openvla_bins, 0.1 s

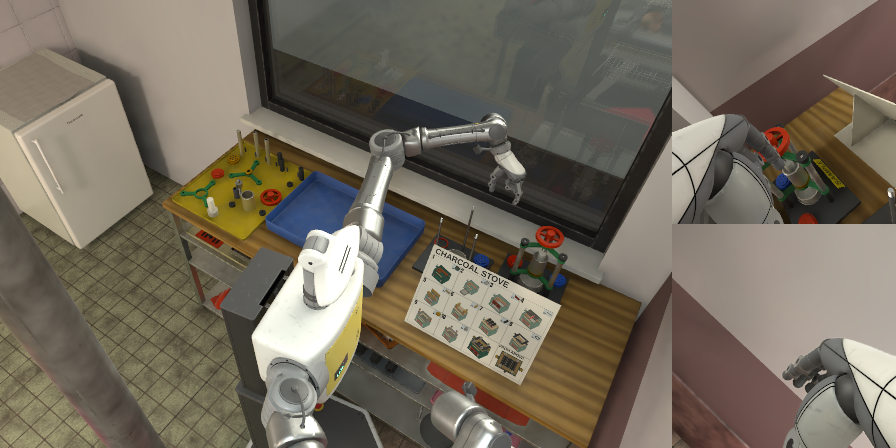R 322 502 1098, 1 67 74, 91 30 -28, 104, tips 9 -10 133, 25 112 135, 7 113 135, -11 113 131. L 548 -95 1798, -7 74 67, -75 -48 46, 47, tips 12 -7 134, 16 -95 136, 7 -47 80, -11 -44 71. Base. Camera 2407, -1 -67 -74

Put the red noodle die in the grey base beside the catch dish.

128 128 128 128 128 128 255 128 128 128 128 128 128 128 128 128 128 128 128 128 131 132 128 124 125 115 128 128 128 128 128 128 128 128 128 128 128 128 128 128 128
